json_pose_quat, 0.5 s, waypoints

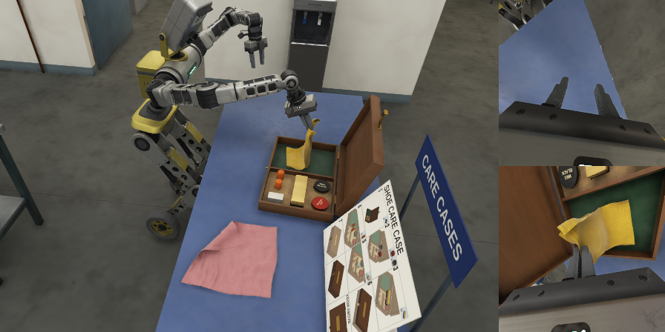R 672 -257 187, 46 1 -89, -89 -1 -46, 3. L 362 246 162, 16 -11 -98, 56 83 0, 50. Base. Camera 690 -1477 1037, -15 73 -66, 97 23 3
{"right": {"position": [0.672, -0.257, 0.187], "rotation": [0.169, -0.692, 0.682, -0.167], "gripper": 0.003}, "left": {"position": [0.362, 0.246, 0.162], "rotation": [0.095, 0.293, 0.951, -0.029], "gripper": 0.050}, "base": [0.000, 0.000, 0.000]}

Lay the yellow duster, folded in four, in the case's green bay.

{"right": {"position": [0.716, -0.257, 0.129], "rotation": [0.214, -0.680, 0.669, -0.212], "gripper": 0.000}}
